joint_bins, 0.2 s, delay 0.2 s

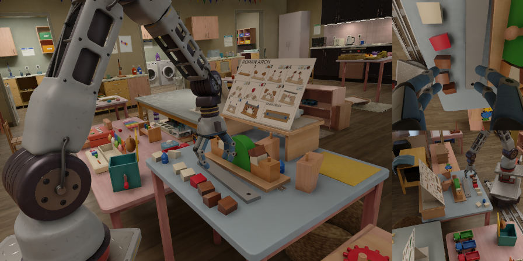R joints 41 25 115 -9 43 30, 646 -335 110, -10 -6 -99, 44 -90 1, 67, tips 18 -42 146, 18 42 146, -18 41 146, -18 -42 146. Torso joints 332. Base. Camera -126 -319 472, 95 5 -31, 2 -100 -9

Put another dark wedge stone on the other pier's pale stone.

127 132 135 127 118 132 137 128 128 128 128 128 128 128 128 128 128 128 128 128 128 128 128
